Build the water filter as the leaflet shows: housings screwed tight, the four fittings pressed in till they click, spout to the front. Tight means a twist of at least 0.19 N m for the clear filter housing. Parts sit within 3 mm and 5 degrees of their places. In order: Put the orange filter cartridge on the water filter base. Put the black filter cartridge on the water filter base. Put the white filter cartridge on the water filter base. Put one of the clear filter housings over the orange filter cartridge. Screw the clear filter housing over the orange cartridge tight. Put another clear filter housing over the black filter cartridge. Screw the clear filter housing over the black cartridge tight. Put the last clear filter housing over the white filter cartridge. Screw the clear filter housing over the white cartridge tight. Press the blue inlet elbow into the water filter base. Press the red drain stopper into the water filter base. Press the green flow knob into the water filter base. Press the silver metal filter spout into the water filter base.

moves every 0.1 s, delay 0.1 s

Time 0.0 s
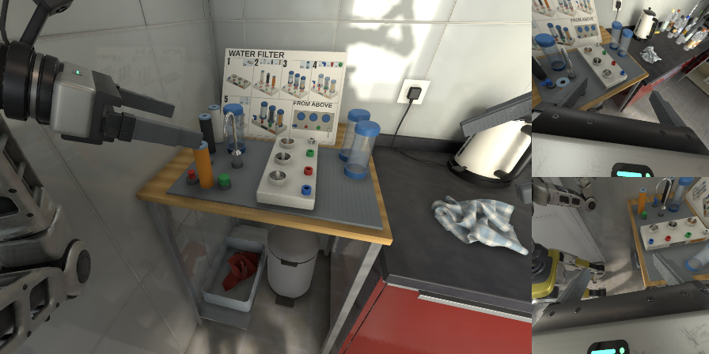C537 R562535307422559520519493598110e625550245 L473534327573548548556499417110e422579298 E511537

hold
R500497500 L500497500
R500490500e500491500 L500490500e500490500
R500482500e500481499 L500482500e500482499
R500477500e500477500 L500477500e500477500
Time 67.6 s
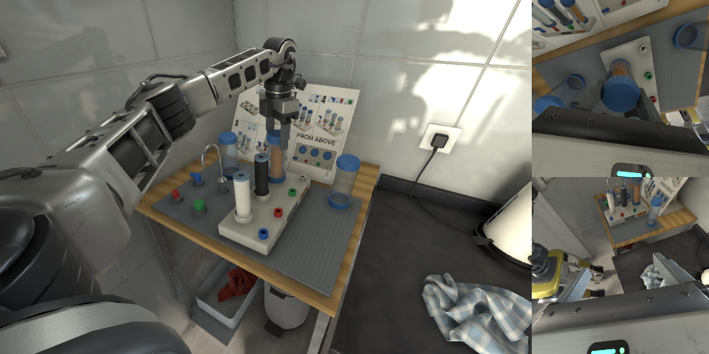C536 R592536267442559556565492576110e617550182 L508573393500600500532500405056e459534343 E541535

L501500501501555500500
L501500501501555500500
L501500501501556500500
L501500501500556500500
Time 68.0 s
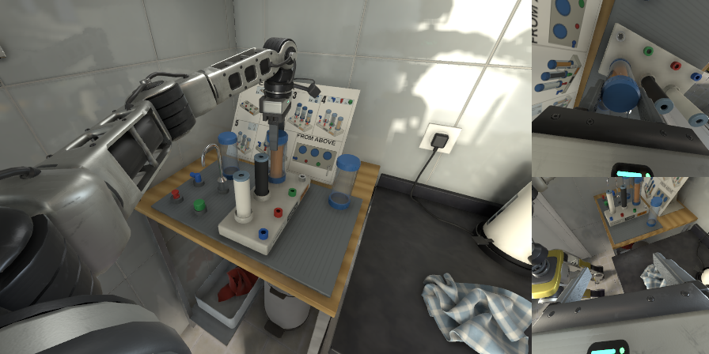C536 R592536267442559556565493576110e617550182 L508573393500600500453500412056e459533343 E541535

L501500501500555500500
L501500500500555500500
L500500500500556500500
L500500500500556500500
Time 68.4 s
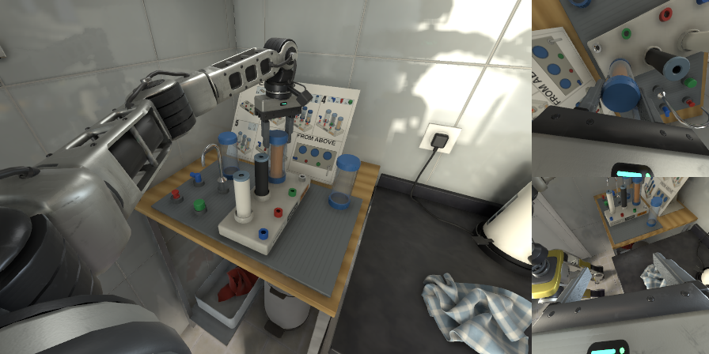C536 R592536267442559556565493576110e617550182 L508574393500600500403500475056e459533343 E541535

L500500500500555500500
L500500500500553500500
L500500500500537500500
L500500500500515500500
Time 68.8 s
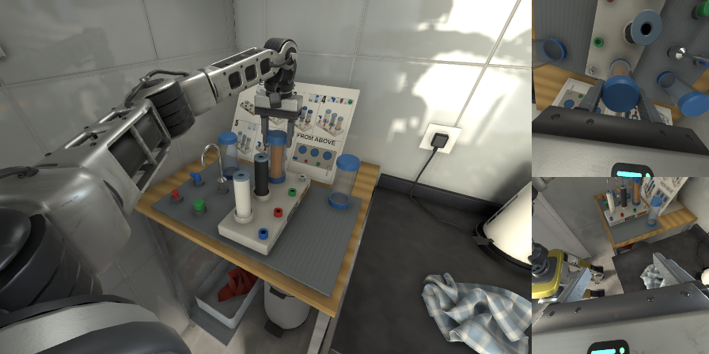C536 R592536267442559556565493576110e617550182 L508574393500600500414500551056e459532343 E541535

L500500500500503500500
hold
L500500500500500500512
hold
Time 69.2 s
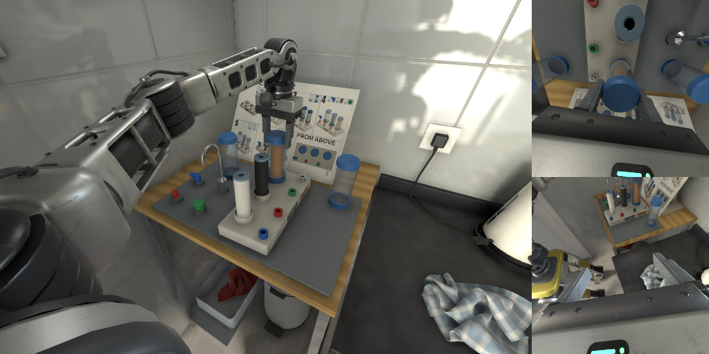C536 R592536267442559556565493576110e617550182 L509574393500600500418500557056e459532343 E541535

hold
hold
L500500500500498500500
L500500500500481500500
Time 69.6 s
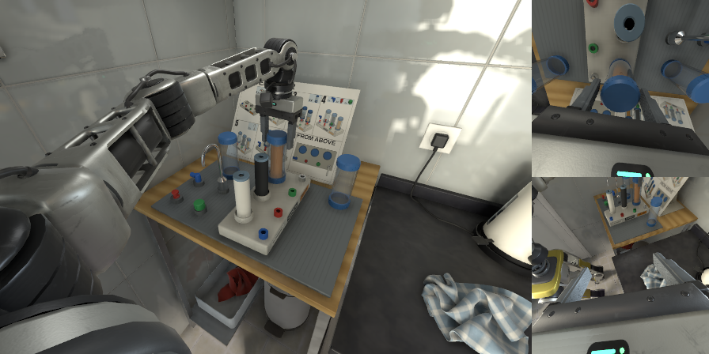C536 R592536267442559556565493576110e617550182 L508574393500600500417500556068e459532343 E541535

L500500500500460500500
L500501500500448500500
L500500500500445500500
L500500500500445500500
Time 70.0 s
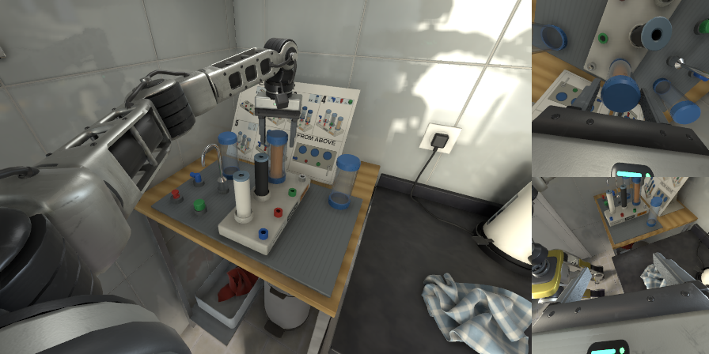C536 R592536267442559556565493576110e617550182 L508574393499600500400499500068e459533343 E541535

L500500500500445500500
L500500500500445500500
L500500500501445500500
L500500500501445500500
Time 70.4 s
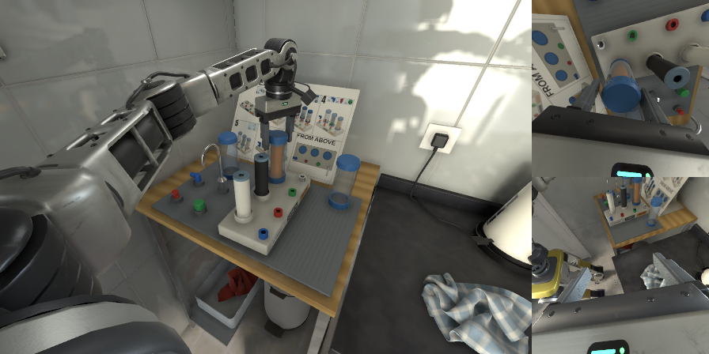C536 R592536267442559556565493576110e617550182 L509574393500600500432500427068e459533343 E541535

L499500500500445499500e499498501
L500500500500445499500
L500500500500444500500
L500500500500445500500
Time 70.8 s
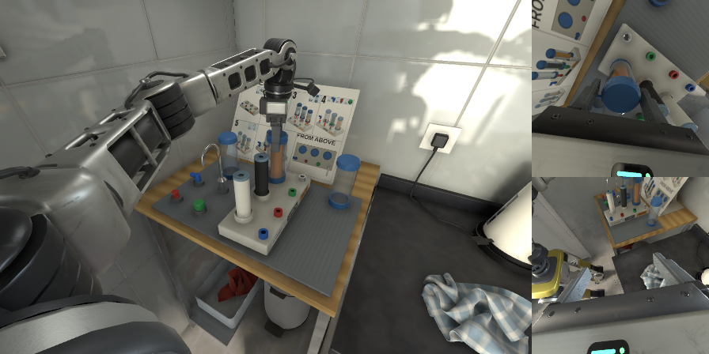C536 R592536267442559556565493576110e617550182 L508574393500600500508500400068e459533343 E541535

L500500500500445500500
L500500500500445500500
L500500500500445500500
L500500500500445500500
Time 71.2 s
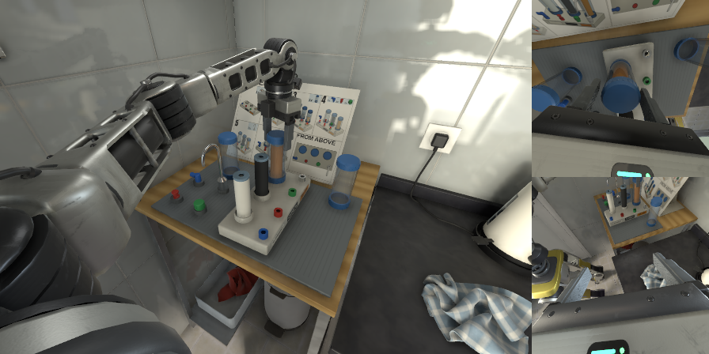C536 R592536267442559556565493576110e617550182 L508574393500600500585500447068e459534343 E541535

L500500500500445500500
L500500500500445500500
L500500500500444500500
L500500500500444500500
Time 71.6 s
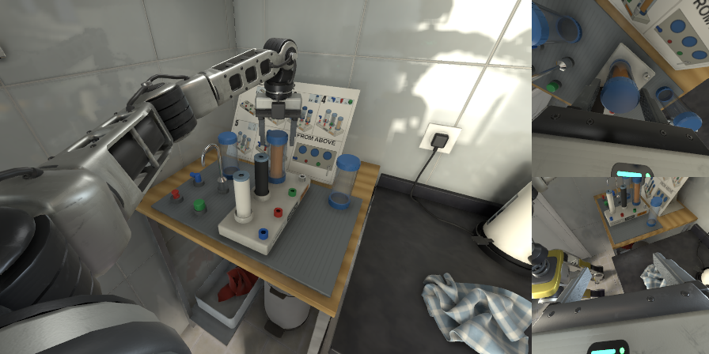C536 R592536267442559556565493576110e617550182 L508574393500600500599500516068e459534343 E541535

L500500500500445500500
L500500500500445500500
L500500500500445500500
L500500500500445500500
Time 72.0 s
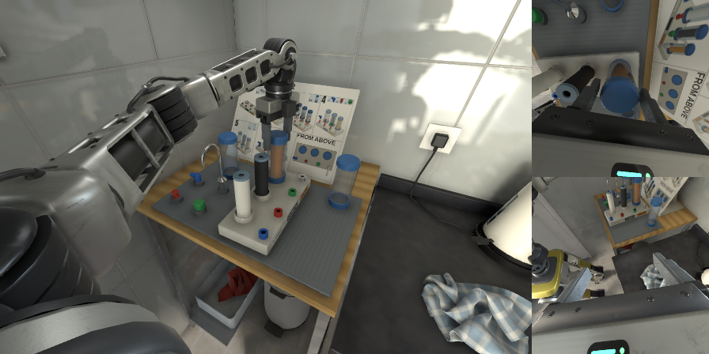C536 R592536267442559556565493576110e617550182 L508574393500600500546500589068e459535343 E541535

L500500500500445500500
L500500500500445500500
L500500500500446500500
L500500500500463500500
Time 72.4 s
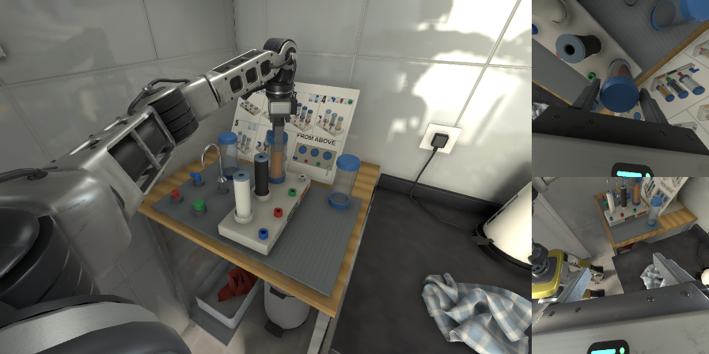C536 R592536267442559556565493576110e617550182 L508574393500600500466500594068e460536343 E541535

L500500500500485500500
hold
L500500500500500500482
hold
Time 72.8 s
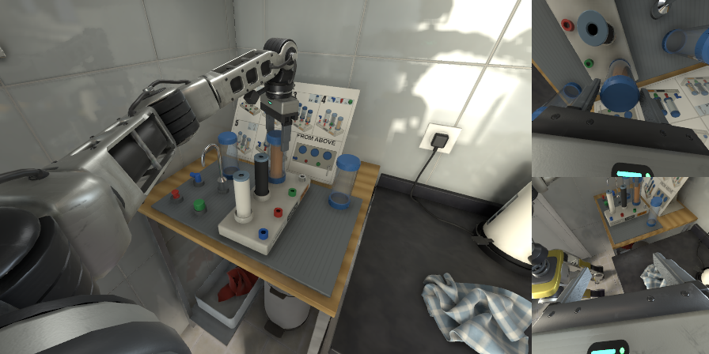C536 R592536267442559556565493576110e617550182 L509574393500600500454500589063e460536343 E541535

hold
hold
L499500500500502500500
L499500500500518500500
L499500500500538500500
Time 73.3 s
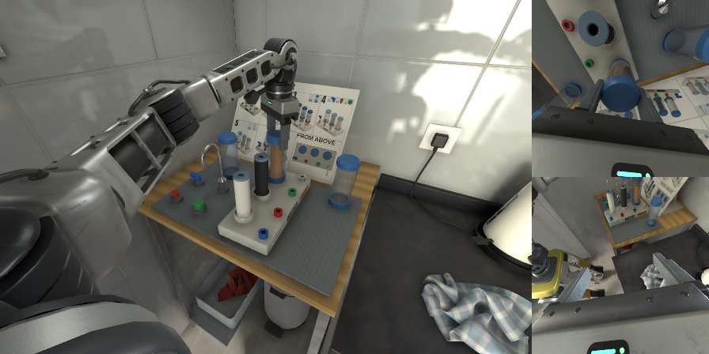C536 R592536267442559556565493576110e616550182 L509574393500600500458500591056e460536343 E541535

L499501501500549500500
L499501501500552500500
L499501501500552500500
L499501501500552500500
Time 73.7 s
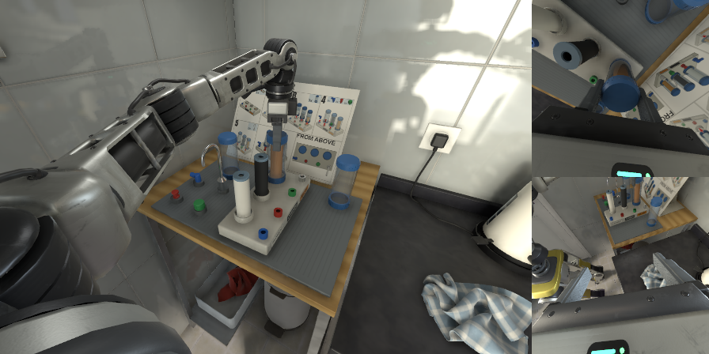C536 R592536267442559556565492576110e616550182 L509574393500600500528500596056e459535343 E541535

L499501501500552500500
L499501501500552500500
L499501501500552500500
L500501502500552500500
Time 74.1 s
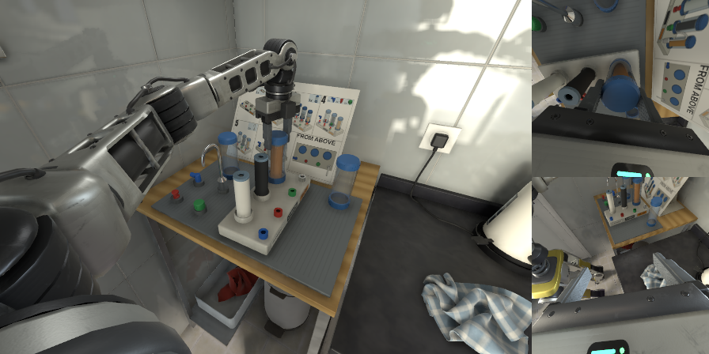C536 R592536267442559556565492576110e616550182 L509574393500600500587500549056e459535343 E541535

L500501502500552500500
L500501502500552500500
L500501502500552500500
L500501502500552500500
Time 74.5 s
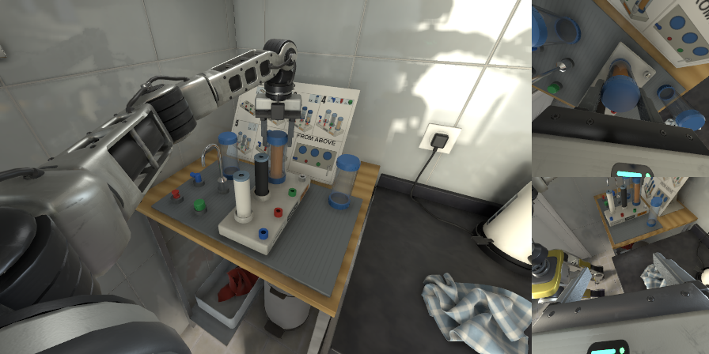C536 R592536267442559556565492576110e617550182 L508574393500600500596500473056e459534343 E541535

L500501502500553500500
L500501502500553500500
L501501502501552500500
L501501501501552500500
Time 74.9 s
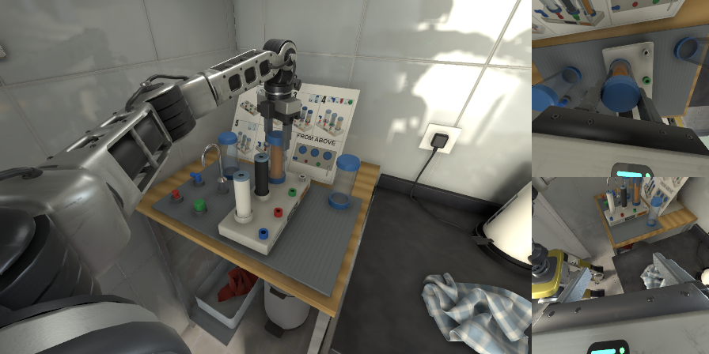C536 R592536267442559556565492576110e617550182 L508574393500600500549500413056e459534343 E541535

L501501501501552500500
L501501501500552500500
L501501501500552500500
L501501501501551500500
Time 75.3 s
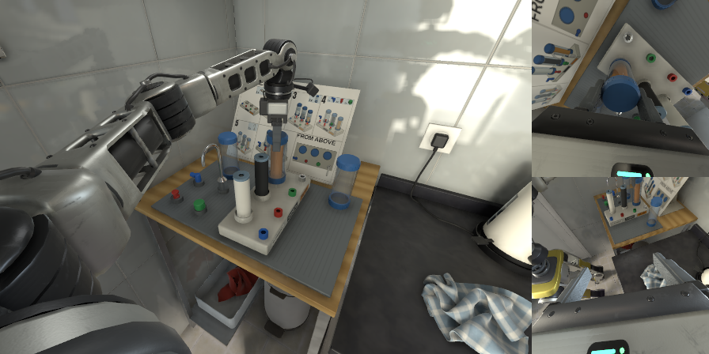C536 R592536267442559556565492576110e617550182 L508574393500600500475500403056e459533343 E541535

L501501501501536500500
L501501500500518500500
L501501500500508500504
hold
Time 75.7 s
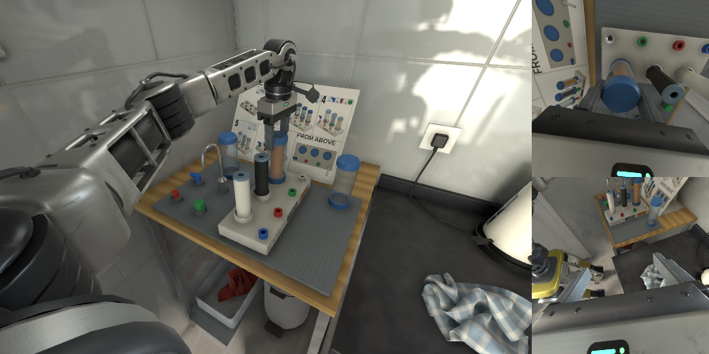C536 R592536267442559556565492576110e617550182 L508574393500600500440500420057e459533343 E541535

hold
hold
hold
L500500500500502500513
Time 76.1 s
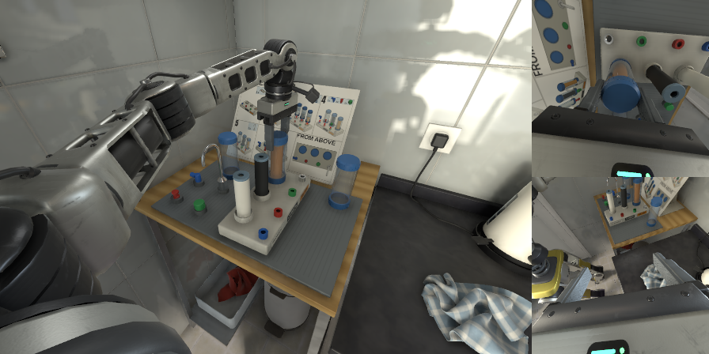C536 R592536267442559556565492576110e617550182 L508574393500600500439500421057e459533343 E541535

hold
L500500500
hold
L500499500500494500500
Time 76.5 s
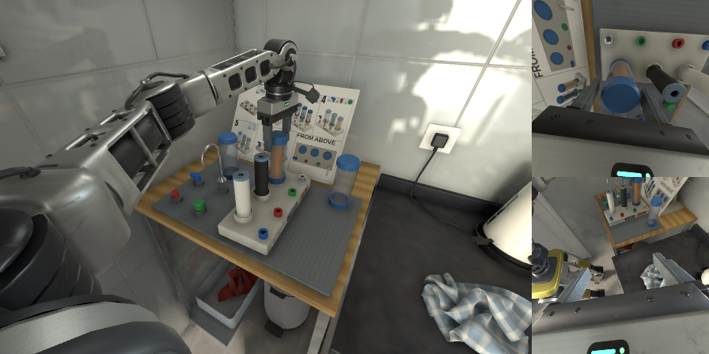C536 R592536267442559556565493576110e617550182 L508574393500600500438500422070e459533343 E541535

L500495500500476500500
L500491500500460500500
L500490500500455500500
L500490500500455500500
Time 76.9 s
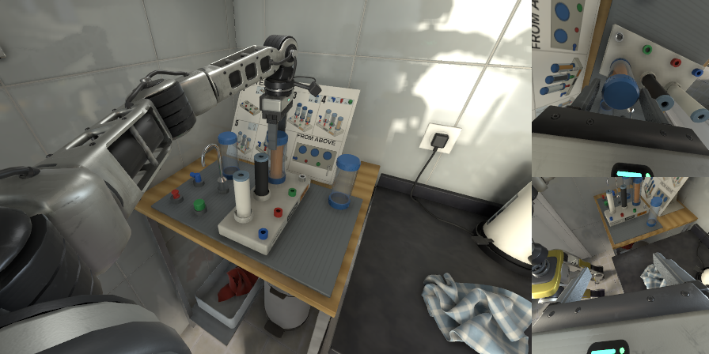C536 R592536267442559556565493576110e617550182 L508571393500600500483500402070e459532343 E541535

L500490500500454500500
L500491500500454500500
L500491500500454500500
L500490500500454500500
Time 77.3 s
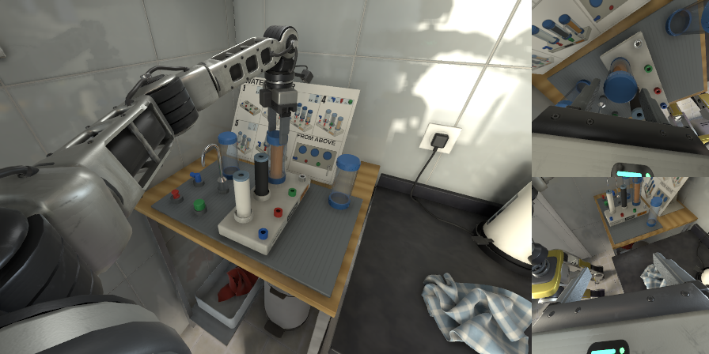C536 R592536267442559556565493576110e617550182 L509567393500600500549500413070e461531342 E541535

L500490500500455500500
L501490500501462499509
L505488498503480498500
L510488495505495496500
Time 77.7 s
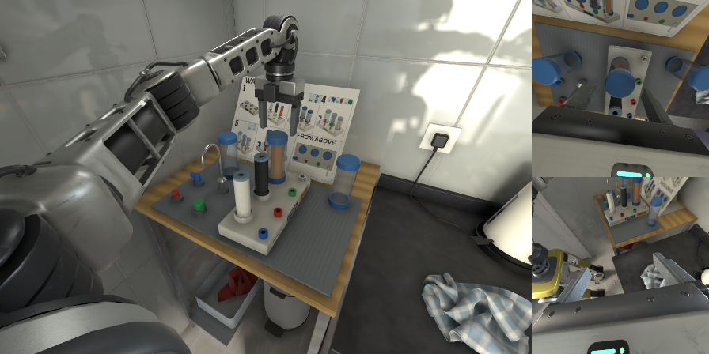C536 R592536267442559556565493576110e617550182 L509562393501600502586500449079e461529342 E541535

L518491491509502493500e485500500
L523495488512504491500e479504499
L525498486514505490500e479508499
L527501485514504489500e482508499
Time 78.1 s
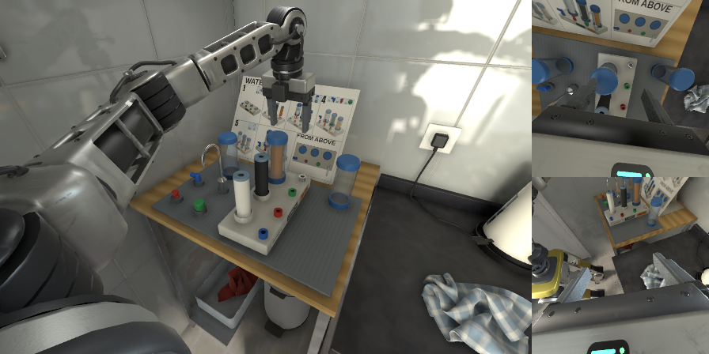C536 R592536267442559556565493576110e617550182 L519560388514597519583499445079e453531342 E541535

L527502485513504489500
L527501485513505489500
L527500485514505489500
L527500485514504489500
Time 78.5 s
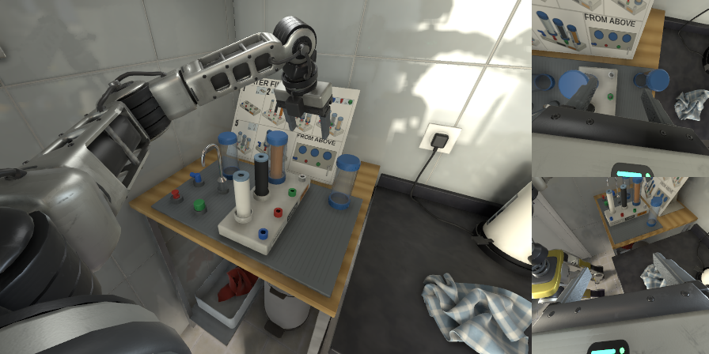C536 R592536267442559556565493576110e617550182 L530560381531588537579498439079e448534342 E541535

L527501486514504489500
L526503485514504490500
L525505485513504490500
L524508486512504490500
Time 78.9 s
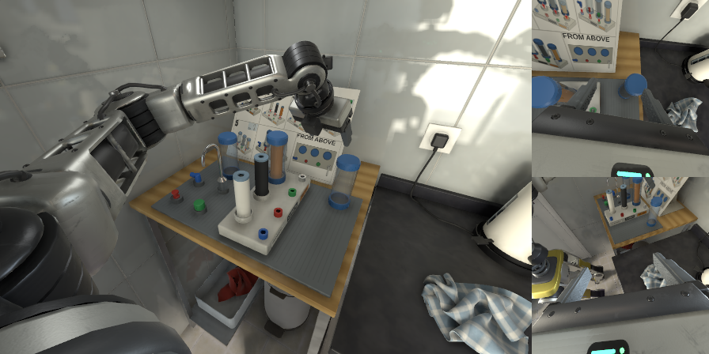C536 R592536267442559556565493576110e617550182 L542561375546573551575499434079e447538341 E541535

L520512489510504492500
L515515491508503494500
L508518494
L504518497502501498500
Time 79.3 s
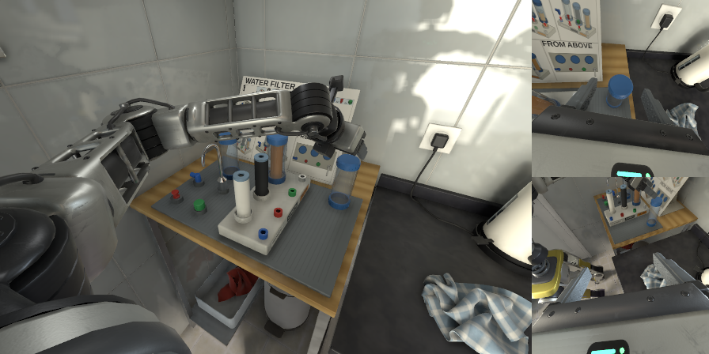C536 R592536267442559556565493576110e617550182 L548567371554562557573500431079e447543341 E541535

hold
L500503500
hold
hold
hold
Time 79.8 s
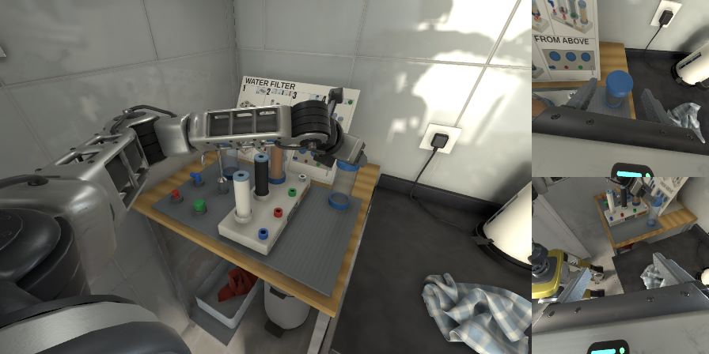C536 R592536267442559556565493576110e617550182 L549570371555561557572500431079e447545341 E541535

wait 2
L505508506
L510516511
L513520513
L512519513
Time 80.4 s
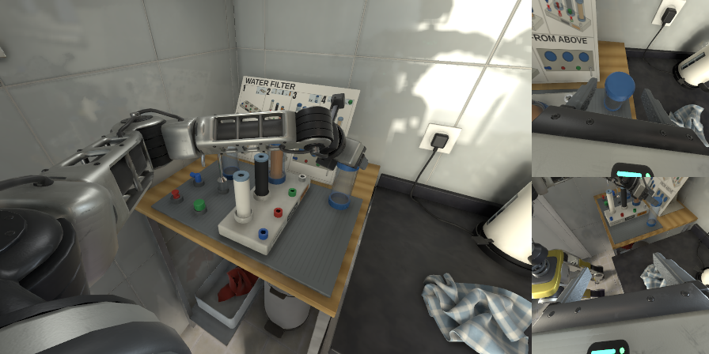C536 R592536267442559556565493576110e616550182 L552575374555561557572500431079e450547341 E541535

L509515510
L506511507
L503505504
hold
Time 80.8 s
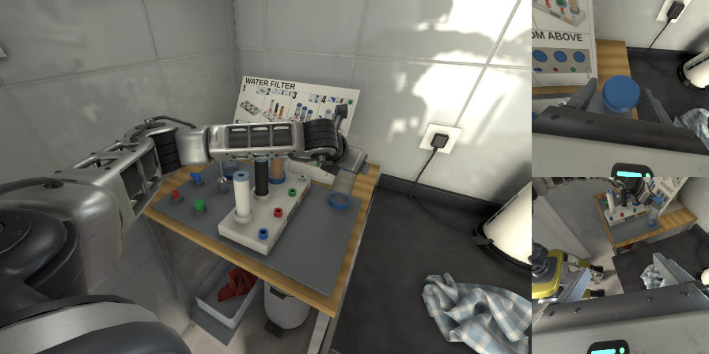C536 R592536267442559556565493576110e617550182 L555580378555561557572500431079e453549341 E541535

hold
L500500499500500500460
L500500500500500500460
L500500500500500500460
L500500500500500500490
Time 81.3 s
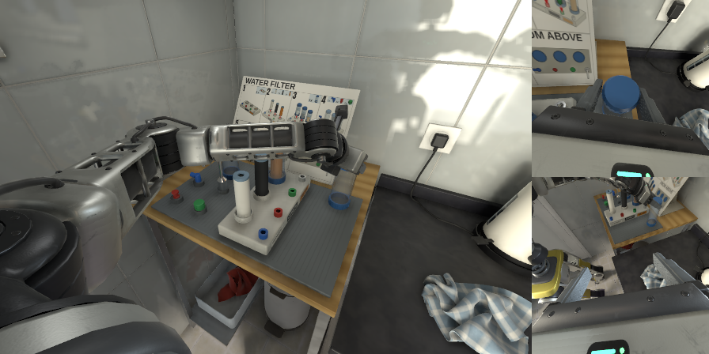C536 R592536267442559556565493576110e617550182 L555580378555561557572500431056e453549341 E541535

L500500500500500500490
L500500500500500500490
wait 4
L500487500e502490502
L499473500
L495463500
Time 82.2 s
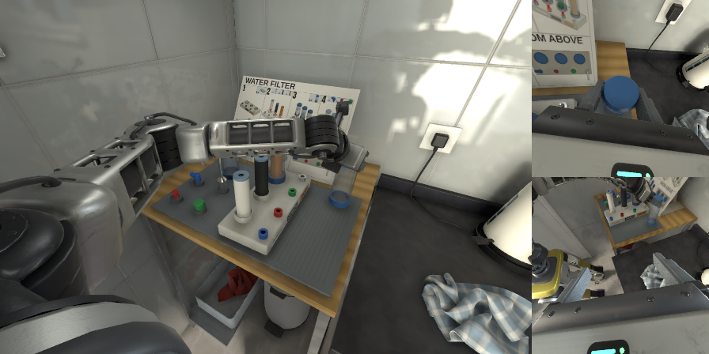C536 R592536267442559556565493576110e617550182 L555575378555561557572500431056e453546341 E541535

L490461500
L485461500
L481464499
L474467499500499500500
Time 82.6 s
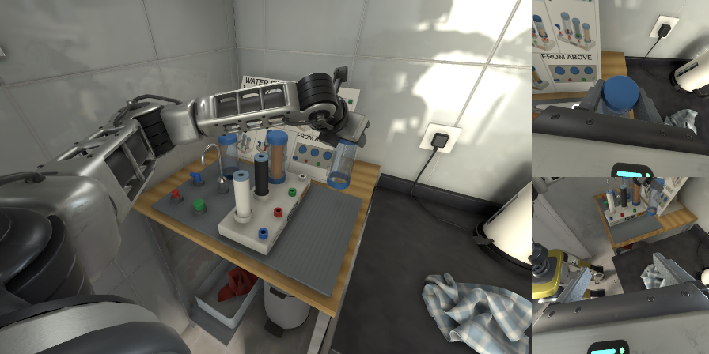C536 R592536267442559556565493576110e617550182 L549558378555561557572500431056e448540342 E541535

L469469499
L463472499
L458475498
L454477498
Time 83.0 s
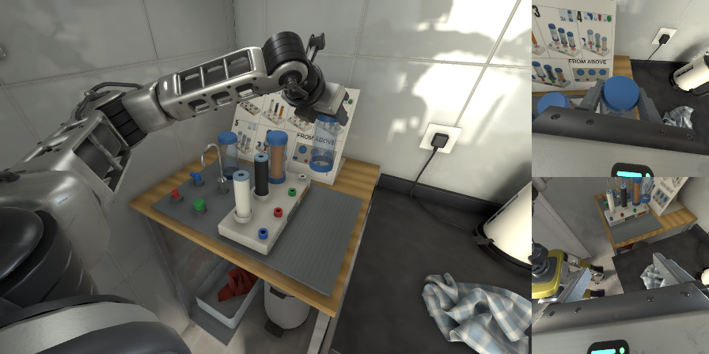C536 R592536267442559556565493576110e617550182 L531545377555561558573500431056e435536338 E541535

L451478498
L450479499
L450481499500499500500
L455487498
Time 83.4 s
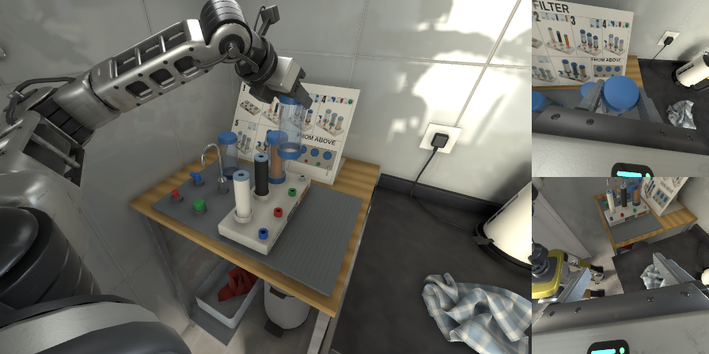C536 R592536267442559556565493576110e617550182 L512537376554561558573500432056e418533329 E541535

L463494498
L476502500
L488509500
L496508500
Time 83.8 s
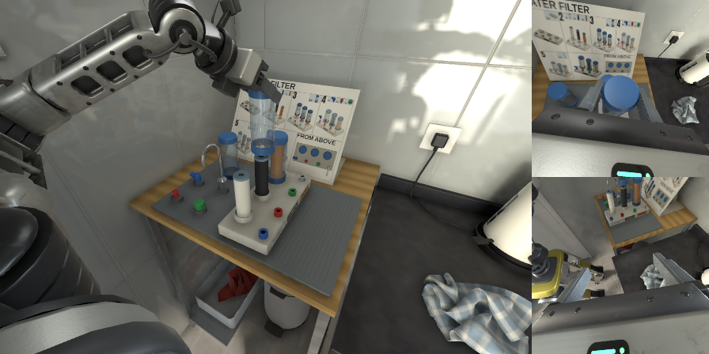C536 R592536267442559556565493576110e617550182 L501537375554561558573500432056e409533322 E541535

hold
hold
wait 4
L500510500
L500523500501500500500
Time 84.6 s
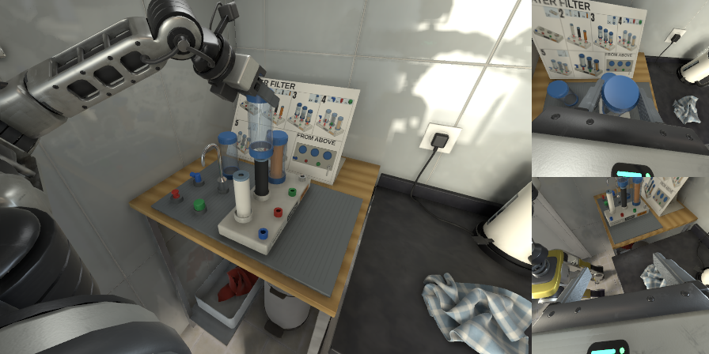C536 R592536267442559556565493576110e617550182 L500538376554561558573500432056e408533321 E541535

L499534500
L499540500
L500543500
L500541499
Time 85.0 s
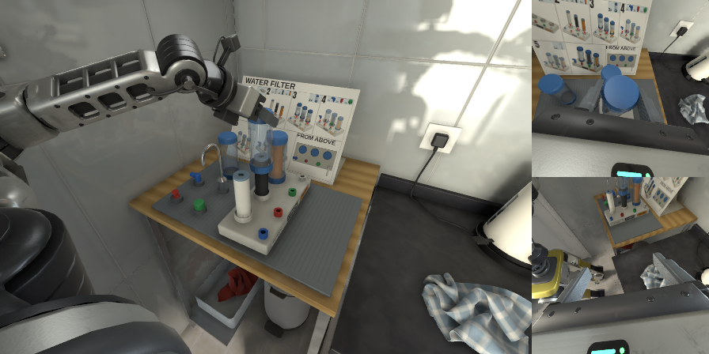C536 R592536267442559556565493576110e617550182 L500554376554560559573500432056e404534317 E541535

L499532499
L500521499
L500513500
L500510500
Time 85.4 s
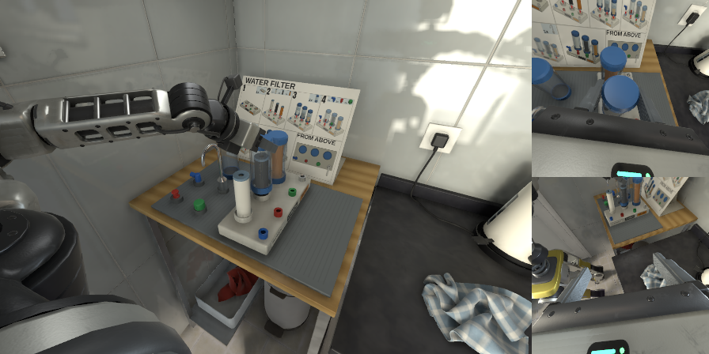C536 R592536267442559556565493576110e617550182 L500566375554560559573500432056e403534316 E541535

L500508500
L500507500
L500504500
hold
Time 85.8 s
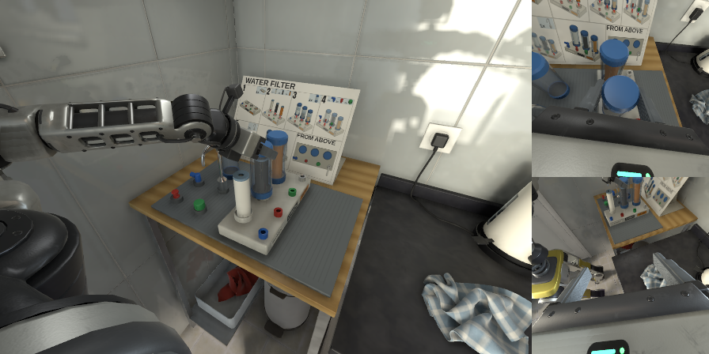C536 R592536267442559556565493576110e617550182 L500569376554560559573501432056e404534316 E541535

hold
L500502500500500501512
hold
hold
hold
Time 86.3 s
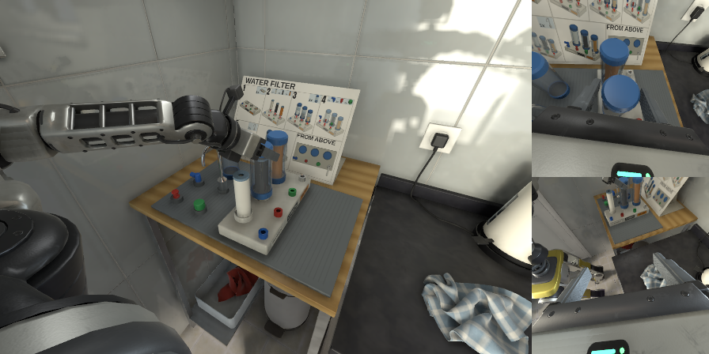C536 R592536267442559556565493576110e617550182 L500570376554561559573501432068e404534317 E541535

L499500500498500501500
L499501500495500504500
L500502500492500507500
L500502499489500510500
